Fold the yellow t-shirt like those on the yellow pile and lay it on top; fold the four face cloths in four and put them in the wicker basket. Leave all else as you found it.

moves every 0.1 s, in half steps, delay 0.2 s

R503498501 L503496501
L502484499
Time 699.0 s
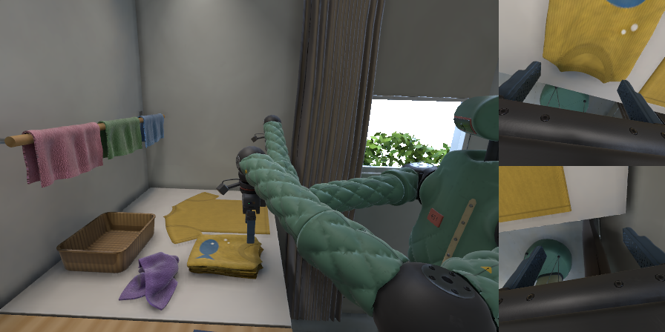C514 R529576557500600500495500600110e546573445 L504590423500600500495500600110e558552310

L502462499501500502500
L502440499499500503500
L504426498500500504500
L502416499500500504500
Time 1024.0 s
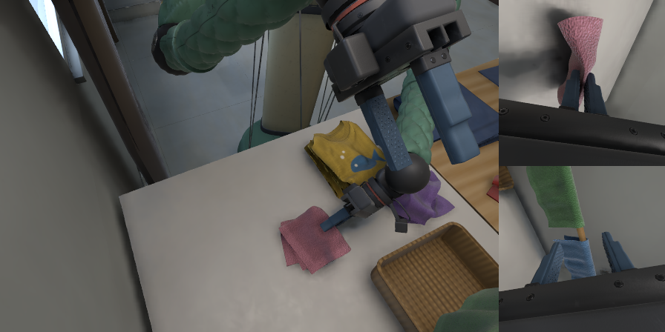C556 R537550284539550423521413454056e455602404 L544659313430564468442423473008e637634444

L506450466498500504500
L510456458496500504500
L512466454496500506500
L514476452498500506500
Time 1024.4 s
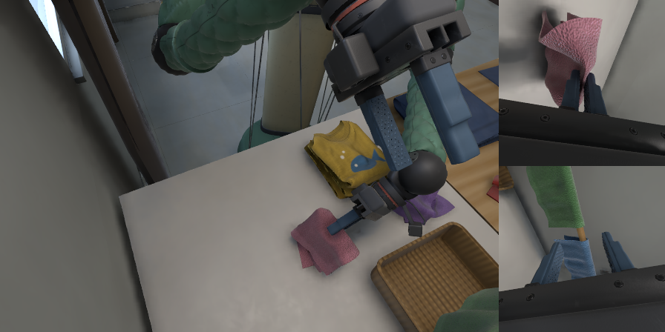C556 R537550284539550423521413454056e455602404 L545651307429562467444422474008e637633440

L516484450498500506500
L518490448
L520492446496500504500
L520494446496500506500
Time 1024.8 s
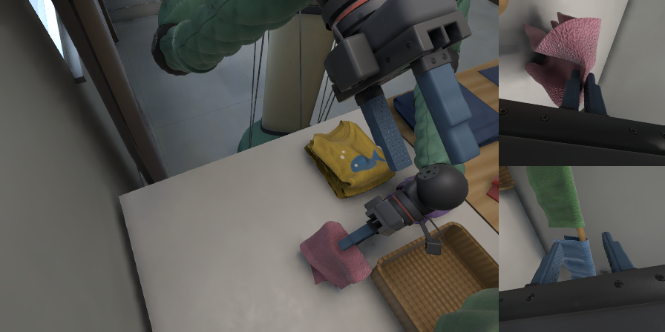C556 R537550284539550423521413454056e455602404 L549647295426559467447419475008e637629430

L520494446
L522494448498498504500
L524494452498498504500
L526498456498500504500
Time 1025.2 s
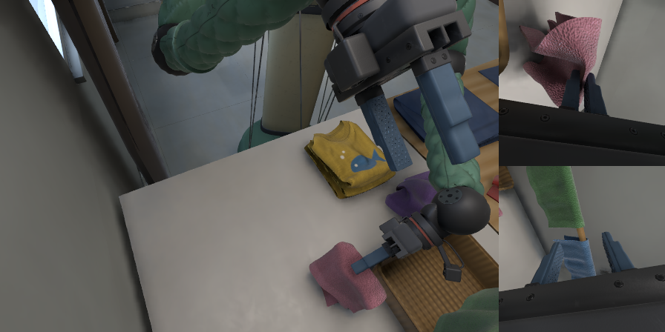C556 R537550284539550423521413454056e455602404 L553647283424556465449417477008e636626422

L526498460
L526500462498500502500
L526498466
L526500470
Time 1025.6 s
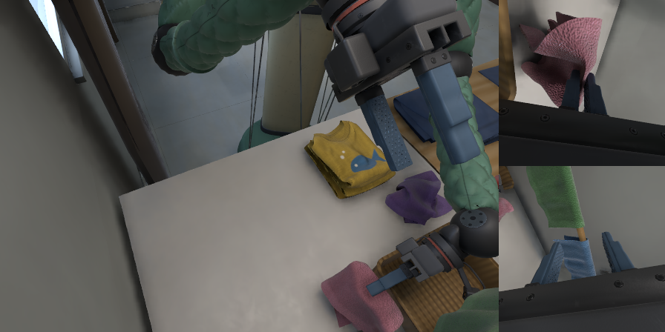C556 R537550284539550423521413454056e455602404 L559647274423554465451416478008e635623416

L526498472
L522502476
L518500480
L510498488
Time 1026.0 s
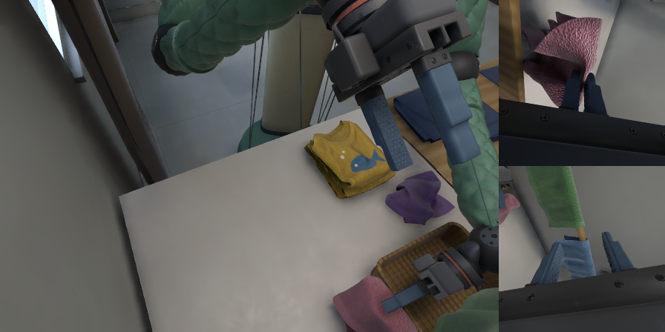C556 R537550284539550423521413454056e455602404 L564648268423553465451415478008e636620411

hold
hold
hold
hold
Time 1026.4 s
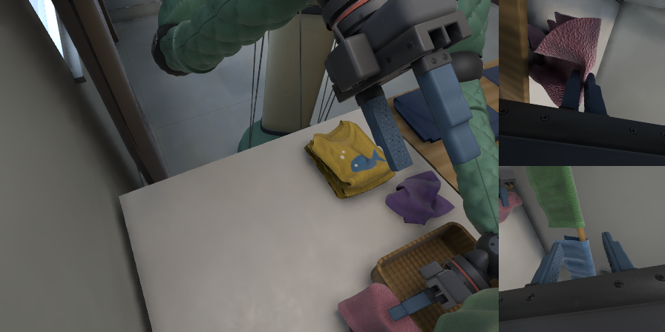C556 R537550284539550423521413454056e455602404 L565648266423553465451415478008e636619410

hold
L500496502500500502500
hold
hold
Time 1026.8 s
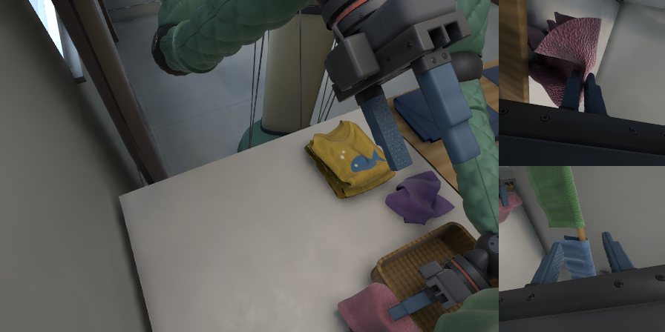C556 R537550284539550423521413454056e455602404 L566648266423553465452415478008e636619410

hold
hold
L498496504
hold
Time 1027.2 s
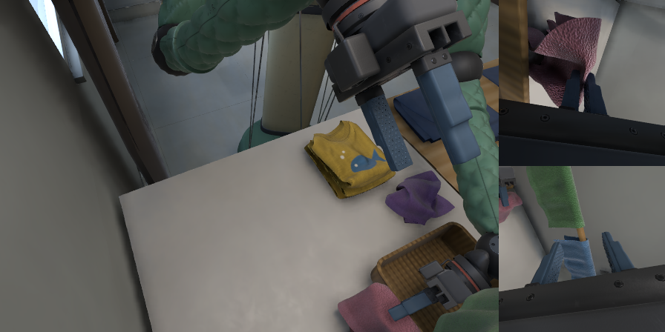C556 R537550284539550423521413454056e455602404 L566648266423553465452415478008e635619410

L506496506500500498500
L514498508
L522498512500500496500
L524500514502500496500
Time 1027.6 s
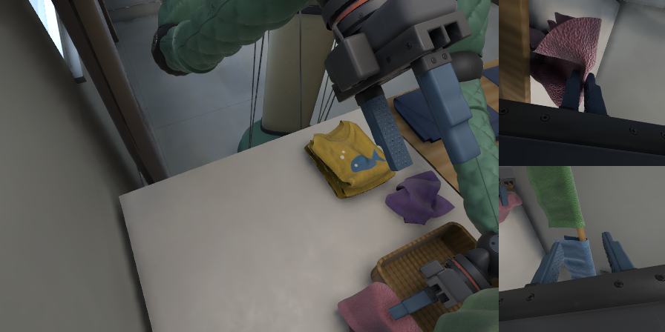C556 R537550284539550423521413454056e455602404 L566648266423554465451416478008e636619410

L528500516502500496500
L530502516502500494500
L532502518502500494500
L534502518502500494500
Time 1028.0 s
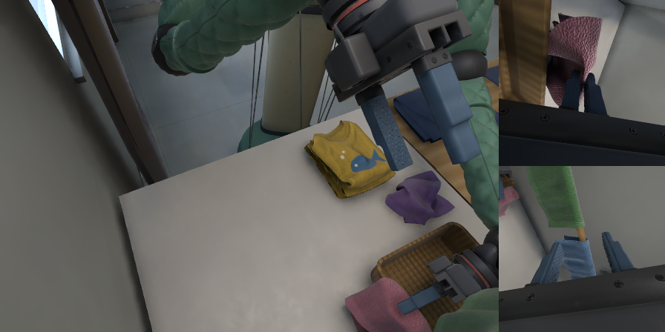C556 R537550284539550423521413454056e455602404 L572649269425556466449417477008e640619412

L536504520504500494500
L534504518504500492500
L536506520504500492500
L538508520504500492500
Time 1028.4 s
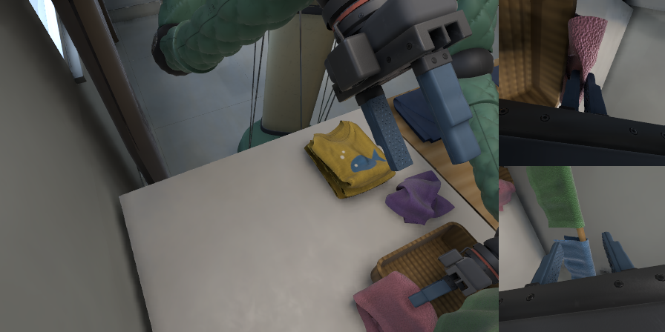C556 R537550284539550423521413454056e455602404 L580651272428561467445421474008e647619415

L538510520504500492500
L540510520504500490500
L542512522504500490500
L538510522504500492500
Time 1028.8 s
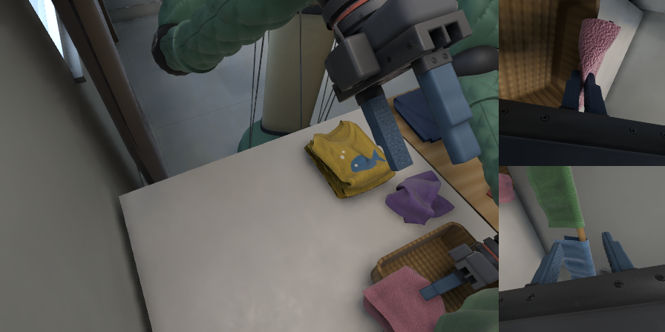C556 R537550284539550423521413454056e455602404 L587653276431565469441424472008e651619417

L524506514
L508498506500500498500
hold
hold
